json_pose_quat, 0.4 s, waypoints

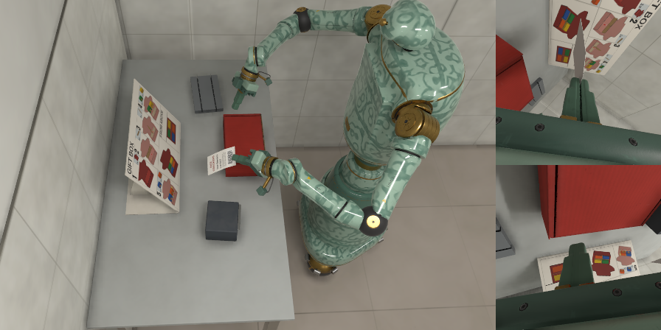R 567 -105 1009, 37 40 -84, -39 89 25, 0. L 581 188 1075, 78 -52 -36, 45 5 89, 0. Base. Camera 671 1080 2352, -8 -56 -83, -100 7 5
{"right": {"position": [0.567, -0.105, 1.009], "rotation": [0.228, -0.165, 0.944, 0.172], "gripper": 0.000}, "left": {"position": [0.581, 0.188, 1.075], "rotation": [0.532, 0.662, 0.491, 0.192], "gripper": 0.000}, "base": [0.000, 0.000, 0.000]}

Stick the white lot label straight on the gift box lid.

{"right": {"position": [0.566, -0.105, 1.009]}, "left": {"position": [0.524, 0.054, 1.056], "rotation": [0.529, 0.668, 0.487, 0.189]}}
